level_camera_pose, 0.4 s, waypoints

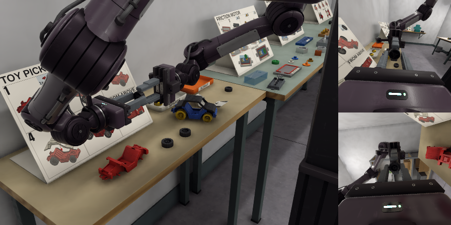R -78 347 805, -62 0 -79, 0 100 0, 32. L -94 348 785, 62 0 78, 78 0 -62, 35. Base. Camera 536, -1 45 90, 100 2 0
R480587451438500421500600500032 L476587446562500578578500438035 B500500500

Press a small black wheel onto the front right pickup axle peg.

R481587452438500421500600500015 L476587445562500578578500438054
